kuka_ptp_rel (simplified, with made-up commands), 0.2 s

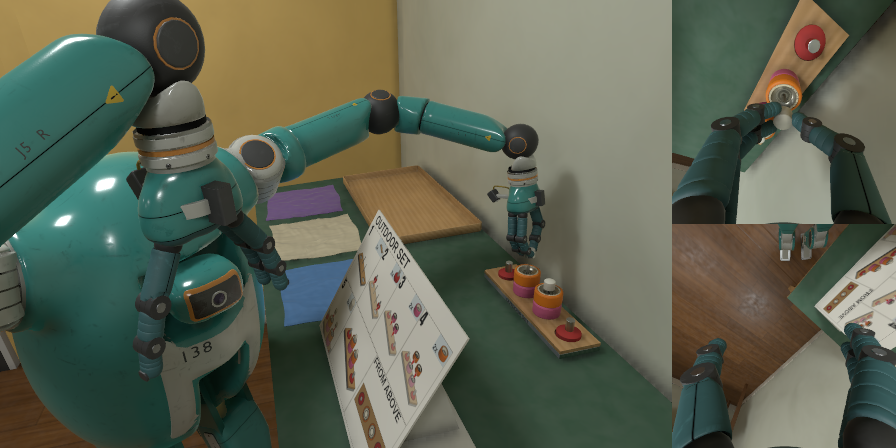R joints 107 58 -48 108 119 -114 -7, 347 -133 412, 0 1 -100, 0 100 1, 126, tips 0 -75 146, 12 74 147, -12 74 147. L joints 61 95 -67 72 -71 67 64, 449 607 135, 18 -5 -98, 26 97 0, 12, tips 0 16 145, 12 -11 147, -12 -14 146. Torso joints 481. Base. Camera 663 -354 667, -55 72 -43, 82 57 -9

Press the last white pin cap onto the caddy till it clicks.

L: PTP_REL {A1 -0.04, A2 -0.16, A3 -0.02, A4 -0.11, A5 -0.04, A6 -0.08, A7 0.00}
L: GRIP(0.5)
